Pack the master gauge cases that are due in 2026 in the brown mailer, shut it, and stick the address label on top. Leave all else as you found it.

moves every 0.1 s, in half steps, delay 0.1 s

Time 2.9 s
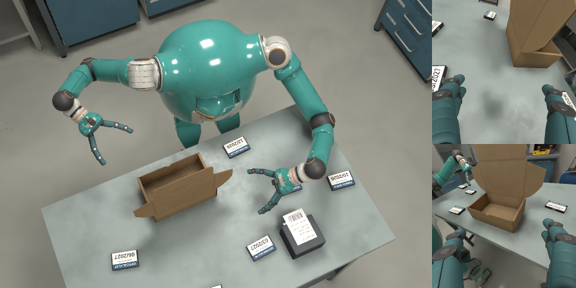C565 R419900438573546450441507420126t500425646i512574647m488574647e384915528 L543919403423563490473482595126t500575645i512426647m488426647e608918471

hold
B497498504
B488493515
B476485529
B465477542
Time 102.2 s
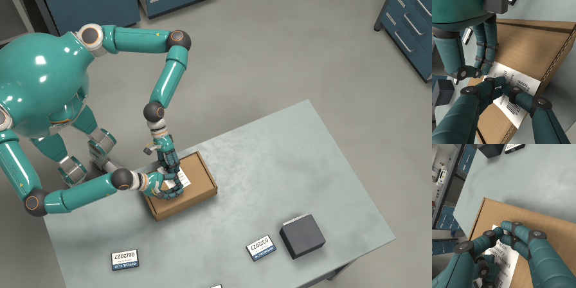C565 R474921406575565511458560432000t500491644i512503646m488499642e359901385 L465923422522571433433561543000t500503642i512495647m488490649e473878533

R505516494 L486516529t500505502i500503499m500507497
L488514526502500501500t500504501i500506497m500509496
L490514520
R501516498m500511504
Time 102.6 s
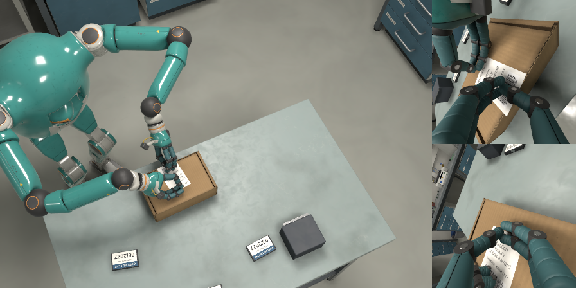C565 R474920406575565511458560432000t500491644i512503646m488499642e359901385 L462923427522571433433561543000t500501642i512494647m488491648e473878537

R496516505 L498516506i500505498
R490518517
R483518527
R479518529
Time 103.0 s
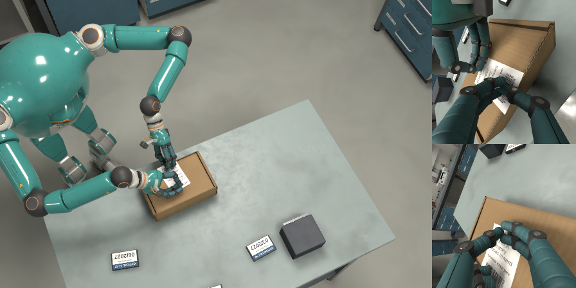C565 R473920408575565510458560432000t500491644i512503646m488500642e359901384 L462923428522571433434561543000t500501641i512495646m488491648e473878538

R479516532
R482516529t500501500m500510504
R486516522
R492516511
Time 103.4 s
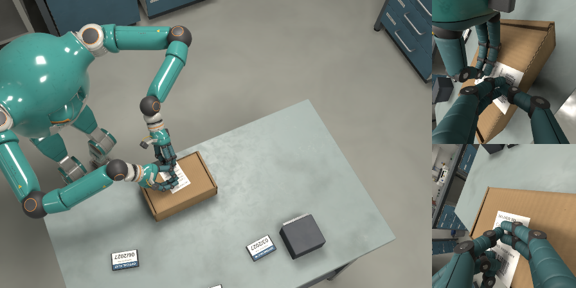C565 R469921414575565510458560432000t500491644i512503646m488500642e357902384 L462923428522571433434561543000t500501641i512495646m488491648e473878538

R496516505m500509504
Rt500501500
hold
R499512502 L500514503m500508497
R499494502t500493501i500507501m500516505 L500492503t500511503i500497500m500501498
R497470500t500479502i500516501m500525505 L501466506t500521504i500484501m500487499
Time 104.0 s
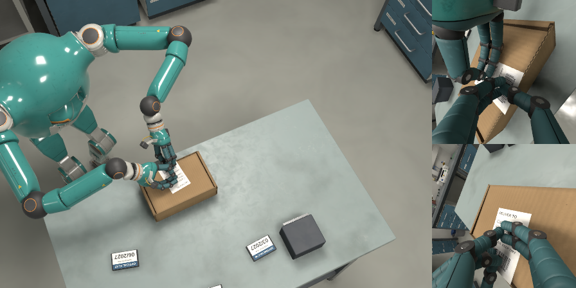C565 R468920415575565511458560432000t500492644i512503646m488501643e357903384 L462923428522571433433561543000t500501642i512495646m488491648e473878538

R495444494500500500500t500472501i500528501m500527503e503462492 L501436513500494500500t500525503i500479500m500477499
R488428489t500477500i500525500m500524500 L499424524500488500500t500524501i500475500m500476500e494454515
R474432471t500488500m500515500 L502430548500484500500
R465438460t500496500m500508500 L505442571500480500500
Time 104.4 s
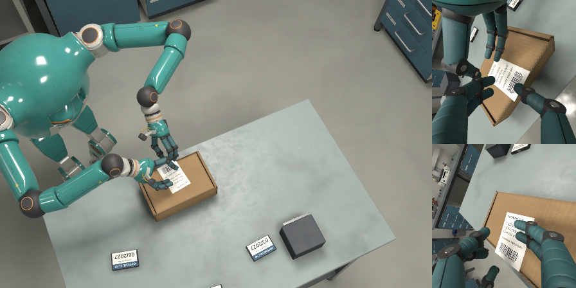C565 R466908413575565511458560432047t500465646i512528647m488530647e357896382 L462909432526572435430560539039t500529645i512474647m488472646e472871540

R467456464t500500499m500502500 L509454583500478500500t500503500
R477468473t500501500 L509458583500478500500
R489486485t500501500m500499500 L506466566500482500500
Rt500501500 L504474545502488501500
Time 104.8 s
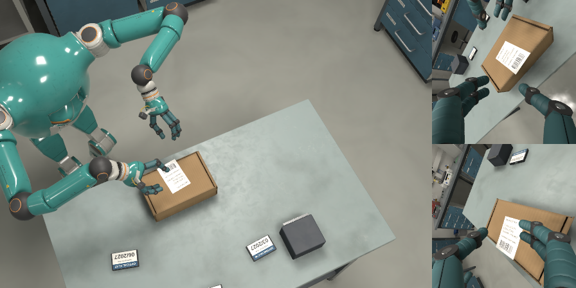C565 R460899406575565511458560432053t500464645i512533646m488535647e351891379 L464898450536571440425561527049t500534645i512467647m488467646e470864553

R501502498 L503488522502494501500
Rt500501500m500499500 L501496506
Rt500501500m500499500
hold
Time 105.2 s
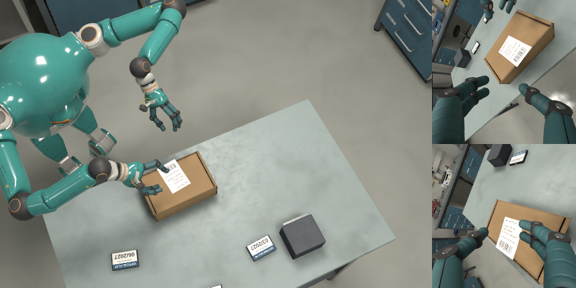C565 R460899406575565511458560432051t500465646i512533646m488534647e351891378 L464896455538572442424560525050t500534645i512467647m488467646e468862558

L500502500
hold
hold
L499502502
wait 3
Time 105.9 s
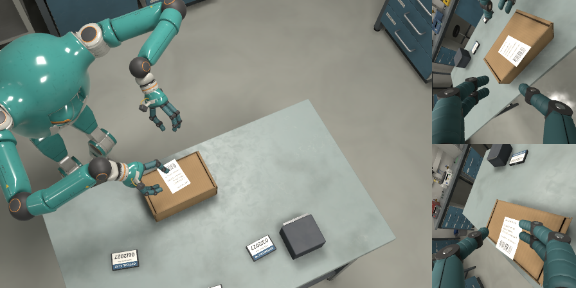C565 R460899406575565511458560432051t500465646i512533646m488534647e351891378 L464896455538572442424560525050t500534645i512467647m488467646e468862558

hold
hold
hold
hold
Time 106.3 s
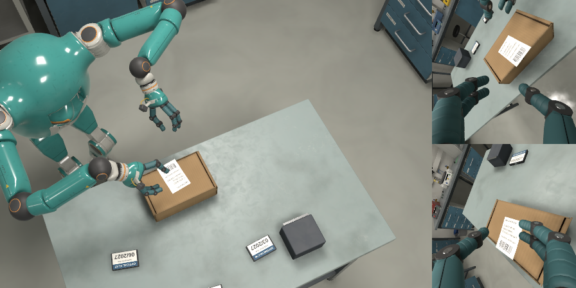C565 R460899406575565511458560432051t500465646i512533646m488534647e351891378 L464896455538572442424560525050t500534645i512467647m488467646e468862558

hold
hold
hold
hold
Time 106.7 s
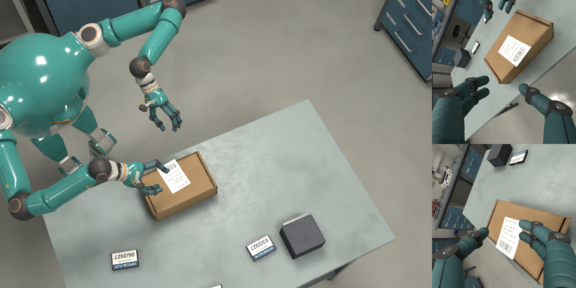C565 R460899406575565511458560432051t500465646i512533646m488534647e351891378 L464896455538572442424560525050t500534645i512467647m488467646e468862558

done
